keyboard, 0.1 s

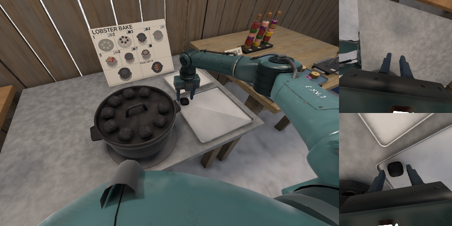R 78 483 526, 0 100 0, 99 0 17, 58. L -470 317 198, 0 100 1, -42 -1 91, 24. Base. Camera 525, 0 75 66, 100 0 0

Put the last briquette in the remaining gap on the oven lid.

R> f7
